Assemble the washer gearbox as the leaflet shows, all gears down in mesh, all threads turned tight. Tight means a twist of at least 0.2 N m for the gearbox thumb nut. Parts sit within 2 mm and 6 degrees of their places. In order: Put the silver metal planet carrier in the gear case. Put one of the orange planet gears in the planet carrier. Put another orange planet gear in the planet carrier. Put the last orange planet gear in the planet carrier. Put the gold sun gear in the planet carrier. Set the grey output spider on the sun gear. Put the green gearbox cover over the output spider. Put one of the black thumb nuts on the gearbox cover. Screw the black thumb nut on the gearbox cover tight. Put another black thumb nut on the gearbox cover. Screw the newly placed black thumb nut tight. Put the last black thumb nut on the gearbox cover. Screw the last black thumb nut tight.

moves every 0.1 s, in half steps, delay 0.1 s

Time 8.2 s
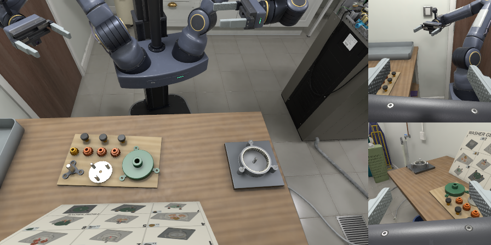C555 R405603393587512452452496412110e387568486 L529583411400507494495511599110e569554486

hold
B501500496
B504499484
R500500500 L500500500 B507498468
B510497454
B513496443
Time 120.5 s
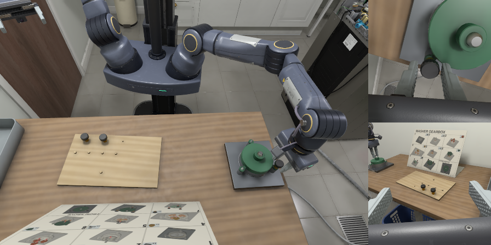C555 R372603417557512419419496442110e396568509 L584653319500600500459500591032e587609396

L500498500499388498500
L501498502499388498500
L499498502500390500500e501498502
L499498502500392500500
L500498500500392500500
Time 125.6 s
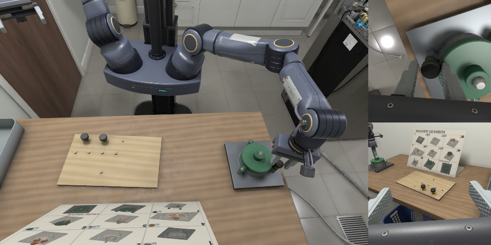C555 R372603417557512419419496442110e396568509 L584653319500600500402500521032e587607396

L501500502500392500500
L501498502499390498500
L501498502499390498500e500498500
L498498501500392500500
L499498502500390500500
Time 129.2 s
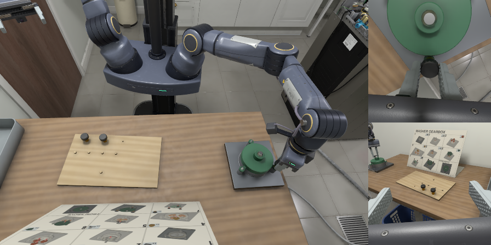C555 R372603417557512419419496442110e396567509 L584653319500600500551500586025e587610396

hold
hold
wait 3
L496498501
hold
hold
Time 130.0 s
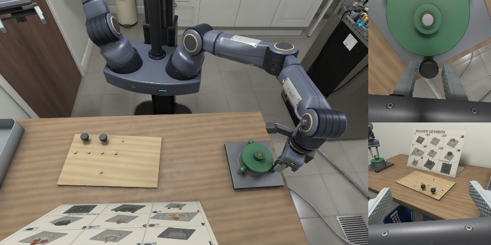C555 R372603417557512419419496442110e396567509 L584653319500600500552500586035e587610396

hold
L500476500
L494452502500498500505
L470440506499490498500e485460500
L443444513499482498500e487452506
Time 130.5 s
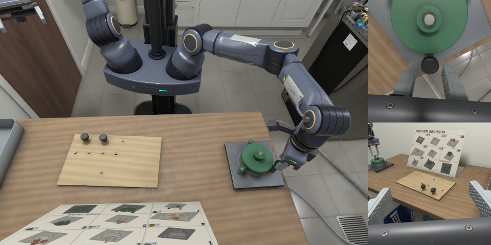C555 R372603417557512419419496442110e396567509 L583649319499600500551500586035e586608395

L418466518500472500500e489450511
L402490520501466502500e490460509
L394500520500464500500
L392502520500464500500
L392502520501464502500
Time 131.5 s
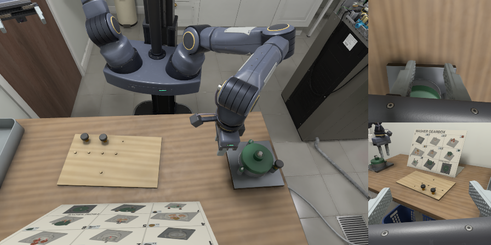C555 R372603417557512419419496442110e396567509 L531642328501600500494500600040e576593392

L394500522500464500500
L392500522500464500500
L394502520500464500500
L395502519501464502500e441498464
L395502519501464502500e437500465
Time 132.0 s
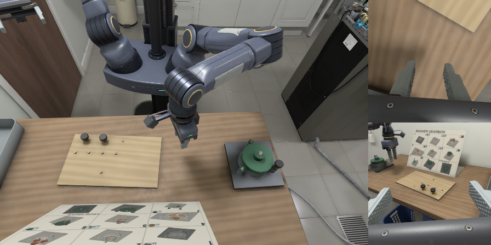C555 R372603417557512419419496442110e396567509 L502643334501600500460500592040e562590383

L394500522498464501500e430496469
L396500521498464501500e426498472
L395500519500464500500
L395502519501464502500
L396502521499464502500
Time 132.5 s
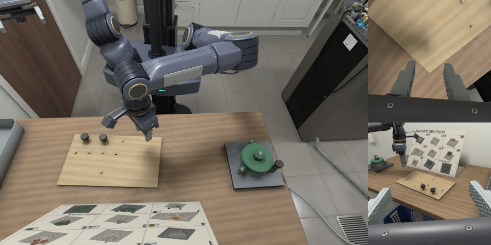C555 R372603417557512419419496442110e396567509 L473644339501600500432500573040e542589375

L398500521498464501500
L398502521500464500500
L410508518500464500500
L426518516498464501500
L449530511499464502500
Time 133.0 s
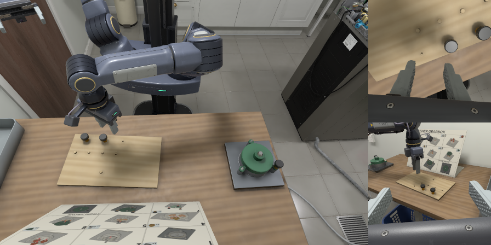C555 R372604417557512419419496442110e396567509 L445645344501600501411500546040e518590372

L471540508499464502500
L486542504500468500500
L497534503500476500500e496518493
L501520502
hold
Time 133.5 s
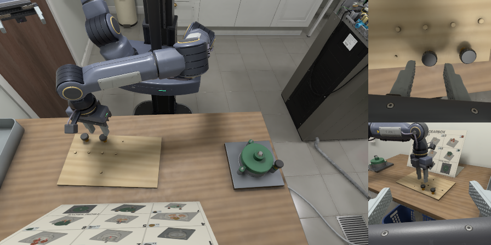C555 R372604417557512419419496442110e396568509 L436655346501600500401500517040e510594371

hold
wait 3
L504498501
hold
L505498503
L503498503500498500500
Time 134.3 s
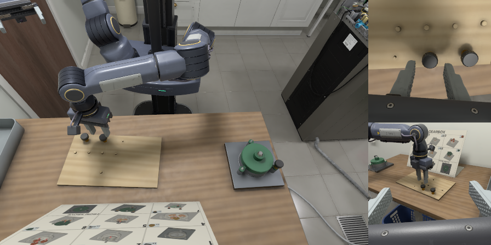C555 R372603417557512419419496442110e396568509 L436656346500600500401500516040e511594370

hold
L501502502
L501516502
L501532502
L502536501
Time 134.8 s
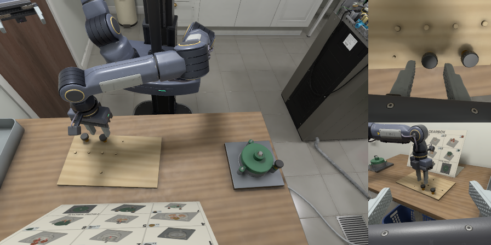C555 R372603417557512419419496442110e396568509 L436657346500600500401500515040e511595370

L502532501498500501460
L502520501
L501508502
hold
hold
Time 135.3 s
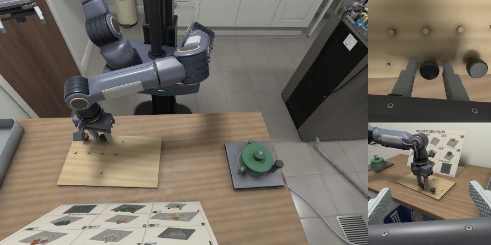C555 R372603417557512419419496442110e396568509 L436665346500600500401500515030e511597369

hold
hold
hold
L502476501
L504450501
L516428500501494502500
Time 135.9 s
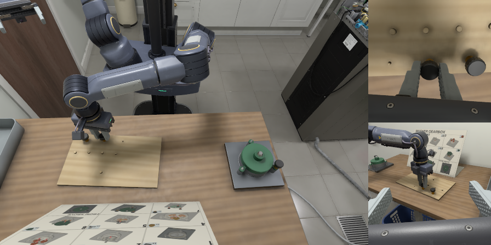C555 R372603417557512419419496442110e396568509 L436661346500600500401500515025e511597369

L536420495500488500500
L564440485500478500500
L588468481502468499500
L600486478502464499500
L600488478500464500500e580484512
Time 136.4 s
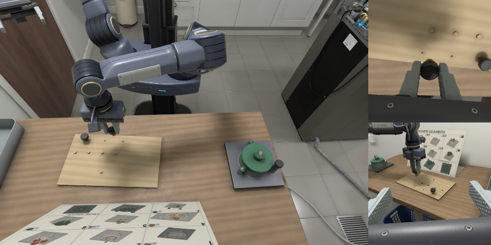C555 R372603417557512419419496442110e396568509 L452647342500600500400500495024e522588373

L600490478500464500500e577486517
L602492477500464500500e572484522
L598492480499466498500e565486526
L600490478499464498500
L602490477500464500500
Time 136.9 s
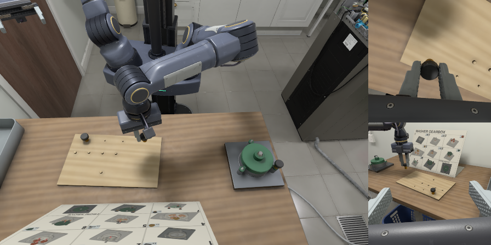C555 R372603417557512419419496442110e396567509 L478645336500600500407500463024e542583378

L600490478500464500500
L598490478500464500500
L598490478500464500500
L598492478500464500500
L600492478499464498500
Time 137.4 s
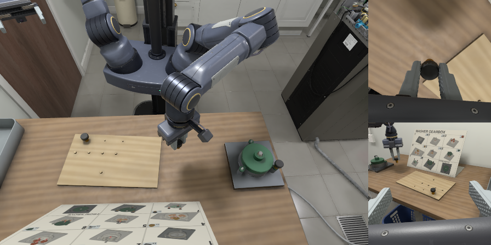C555 R372603417557512419419496442110e396568509 L506643329500600500426500433024e556580387

L598490478499466498500e532500520
L600490478500464500500
L600492478500464500500
L598490478500464500500
L598492478499464498500
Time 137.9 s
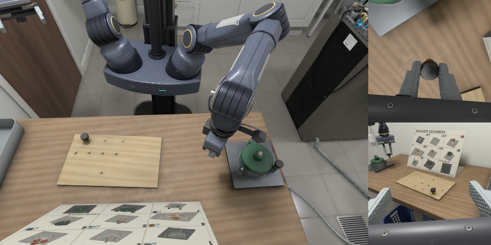C555 R372603417557512419419496442110e396567509 L532641322500600500452500412024e565579393

L594496479499464498500
L578510483500464500500
L559524488500466500500
L541532491499470498500
L526530495499478498500
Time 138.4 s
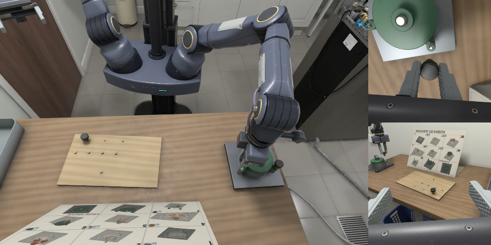C555 R372603417557512419419496442110e396567509 L553643317500600501484501401024e569582394

L512518499500488500500
hold
hold
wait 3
L498498501
L496498501
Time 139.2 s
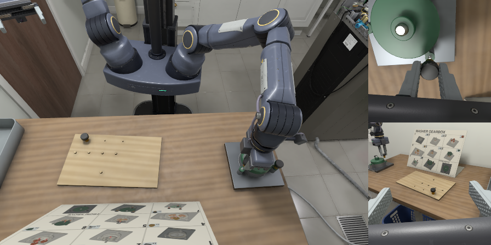C555 R372603417557512419419496442110e396567509 L556647317500600501492501400024e570583393

hold
hold
hold
L501508502498500501500
L501518504
L503522503
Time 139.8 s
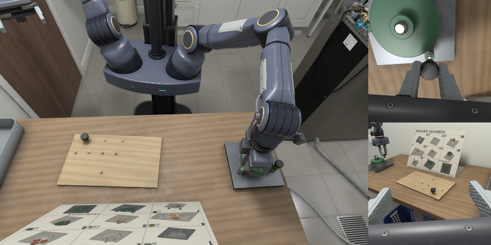C555 R372603417557512419419496442110e396567509 L555648317500600500491500400024e570583393

L502518501
L500516500
L499514502
hold
hold
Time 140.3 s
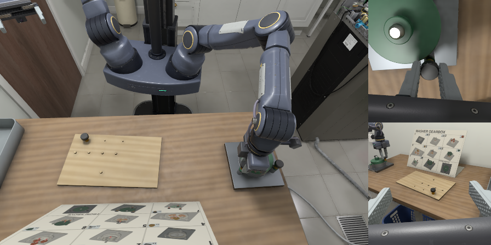C555 R372603417557512419419496442110e396567509 L555653317500600500491500400025e571585393

L501502502500542500500
L501502502500584500500
L501502502500598500500e516520500
L501502502500600500500
L501502502500602500500
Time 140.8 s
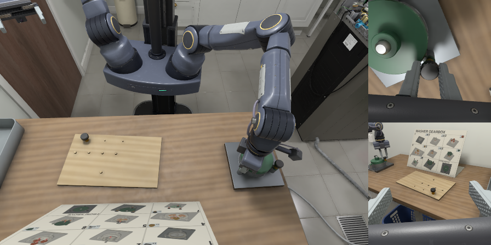C555 R372603417557512419419496442110e396567509 L555653317500600500446500416024e573587393

L501502502500600500500
L502502501500600500500
L502502501500604500500
L502502501500602500500
L502502501500602500500
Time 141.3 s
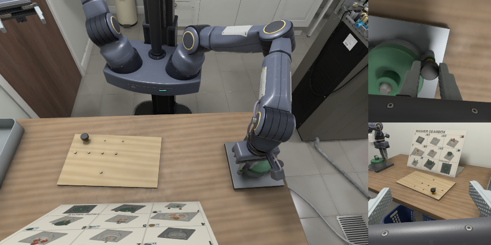C555 R372603418557512419419496442110e396567509 L555653317500600499400500495024e575591393

L502502501499600498500
L502500501499602498500
L502500501500600500500
L502500501500602500500e510520497
L502500501499600498500
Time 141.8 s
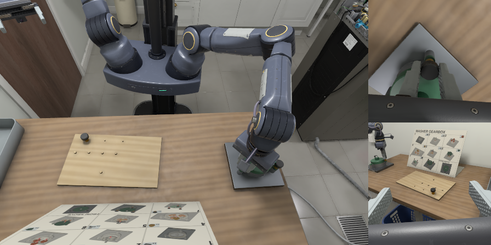C555 R372603417557512419419496442110e396567509 L555653317499600500438500579024e577594392

L502500501499600498500
L502500501499598498500
L502500501499598498500
L502500501499602498500
L502500501500594500500
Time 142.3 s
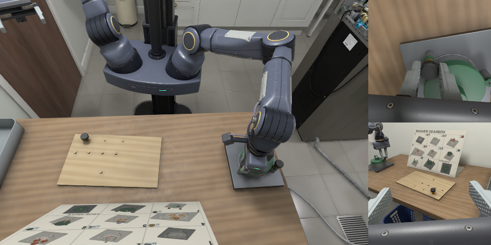C555 R372603417557512419419496442110e396567509 L555653317500600500527500596025e579598391

L502500501500558500500
hold
hold
hold
L502500501500498500510
L501500502500490500508
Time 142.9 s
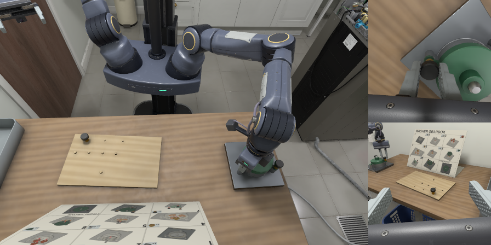C555 R372603417557512419419496442110e396567509 L555653317500600500567500574024e579600391

L501500502499452498500e500502500
L501500502500412500500
L501500502498394501500
L500498500498388501500
L499498502500388500500
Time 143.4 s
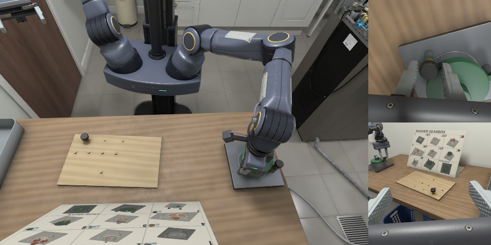C555 R372603417557512419419496442110e396567509 L555653317500600500518500598032e579599392

L499498502500392500500
L500498500498392501500
L501496502498390501500
L501498502500392500500
L501498502500390500500
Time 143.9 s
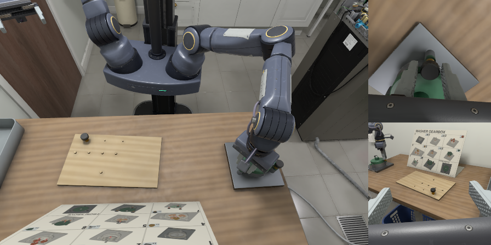C555 R372603417557512419419496442110e396567509 L555653317500600499424501565032e577594392

L501498502498388501500
L499498502498388501500e494490502
L501498502501390502500
L501498502501392502500
L501498502500390500500
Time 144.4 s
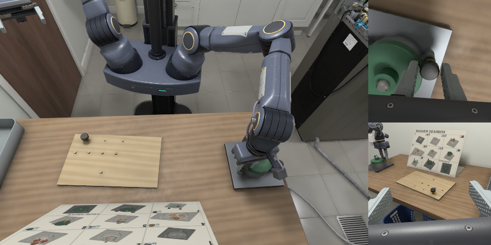C555 R372603417557512419419496442110e396568509 L555653317500600500406500467032e575591393

L499500502500390500500
L501498502500388500500
L501498502500396500468
L500498500500434500500
L501500502500476500500
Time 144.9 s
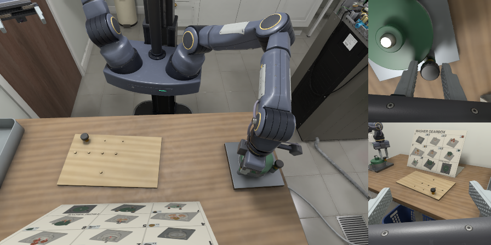C555 R372603417557512419419496442110e396568509 L555653317500600500478500402032e572586393

hold
L501498502500506500500
L501498502500546500500
L501498502500588500500
L501498502500608500500
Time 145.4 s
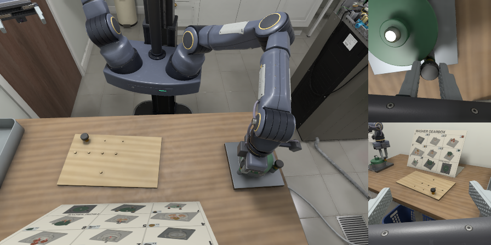C555 R372603417557512419419496442110e396568509 L555653317500600500476500403025e572586393

L501498502500610500500e516520500
L501498502500612500500
L501498502500610500500
L501498502500612500500
L501498502500612500500
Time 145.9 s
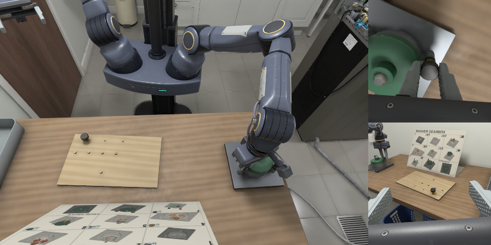C555 R372603417557512419419496442110e396567509 L555653317500600500404500471025e575591392

L501498502500610500500
L501498502500612500500
L501498502500610500500
L501498502500610500500
L501498502500610500500
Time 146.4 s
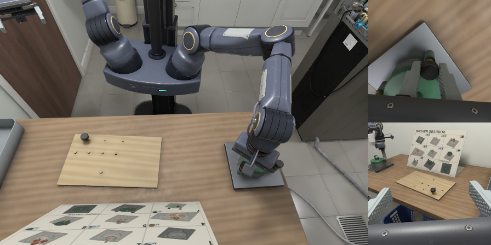C555 R372603417557512419419496442110e396567509 L555653317500600500427500569025e577594392

L501498502500612500500e508518500
L501498502500612500500
L501498502500610500500
L501498502500610500500
L501498502500604500500
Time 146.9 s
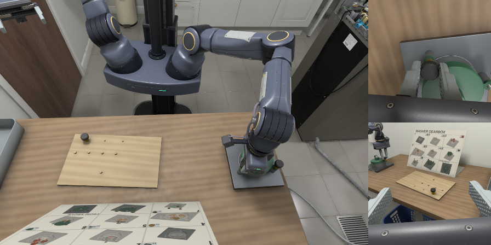C555 R372603417557512419419496442110e396567509 L555653317500600500523500597025e579598391

L501498502500564500500
L501498502500524500500
hold
hold
L501498502500498500510
L501498502500490500507
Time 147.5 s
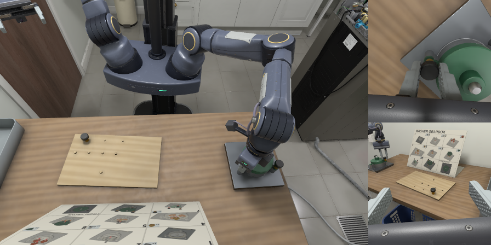C555 R372603417557512419419496442110e396567509 L555653317500600500567500575025e579600391

L501498502500452500500
L501498502500412500500e499496502
L501498502500394500500
L501498502500390500500
L501498502498388501500
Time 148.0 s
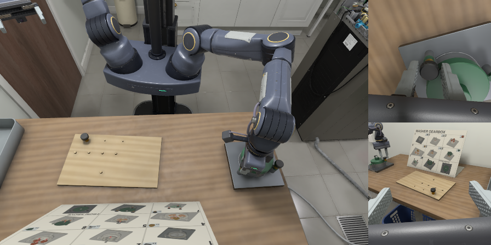C555 R372603417557512419419496442110e396568509 L555653317500600500518500598032e579599391

L501498502498392501500
L499498502500392500500
L499498502500392500500
L500498500500388500500
L501498502500390500500e496492501
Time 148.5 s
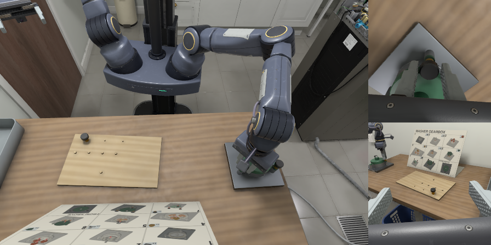C555 R372603417557512419419496442110e396568509 L555653317500600500424500565032e577594392

L501498502500390500500
L501500502498390501500
L500498500498388501500
L501498502500390500500
L501498502500392500500
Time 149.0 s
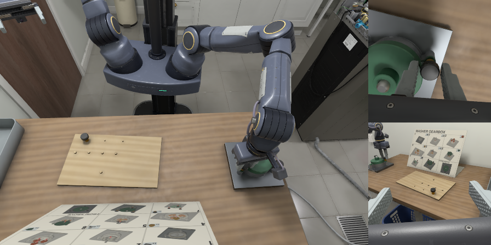C555 R372603417557512419419496442110e396567509 L555653317500600500406500467032e575590393

L499498502500392500500
L501498502500390500500
L501498502500396500468
L501498502498436501500
L501498502500476500500
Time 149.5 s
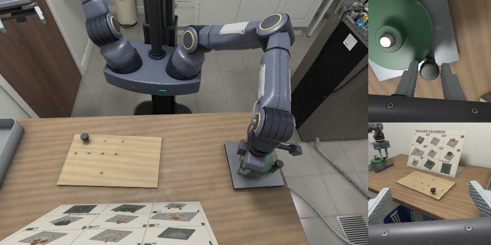C555 R372603417557512419419496442110e396567509 L555653317500600500478500402032e572586393

L501498502500494500500
L501498502500506500500
L501498502500546500500
L501498502500588500500
L501498502500606500500e514520498
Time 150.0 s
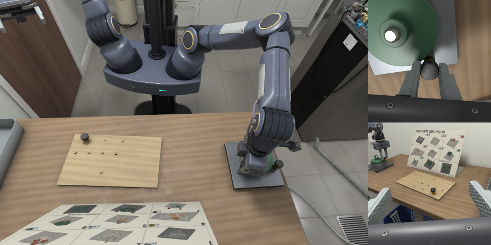C555 R372603417557512419419496442110e396567509 L555653317500600500475500403025e572586393

L501498502500610500500
L501498502500610500500
L501498502500610500500
L501498502500610500500
L501498502499608498500
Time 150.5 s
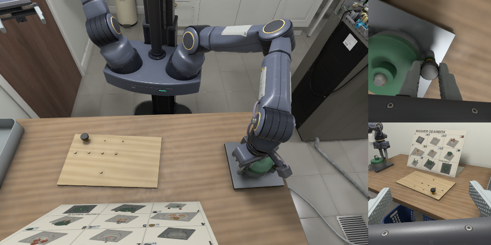C555 R372603417557512419419496442110e396568509 L555653317500600500404500472025e575591393

L501498502499610498500
L501498502500610500500
L501498502500612500500e510520497
L501498502499612498500
L501498502499612498500
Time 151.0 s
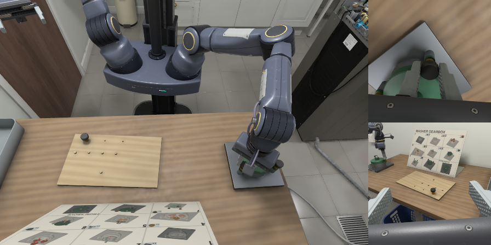C555 R372603417557512419419496442110e396568509 L555653317500600500427500568025e577595392

L501498502500612500500
L501498502500610500500
L501498502500610500500
L501498502500612500500
L501498502500604500500
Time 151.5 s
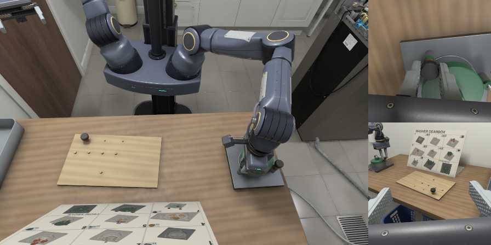C555 R372603417557512419419496442110e396568509 L555653317500600500522500598025e579598391

L501498502500566500500
hold
hold
hold
L501498502500498500510
L501498502500490500507
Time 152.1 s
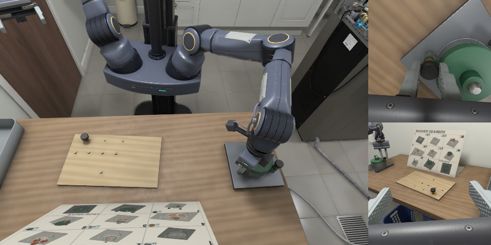C555 R372603417557512419419496442110e396568509 L555653317500600500566500575025e579600391

L501498502500452500500e501498502
L501498502500414500500
L501498502500394500500
L501498502498390501500
L499498502498388501500
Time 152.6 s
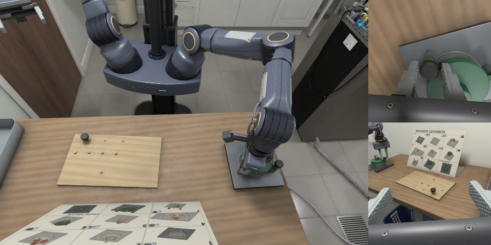C555 R372603417557512419419496442110e396567509 L555653317500600500518500598032e579598391

L499498502500388500500e496492501
L500498500500392500500
L501498502500392500500
L501498502500392500500
L501498502500392500500
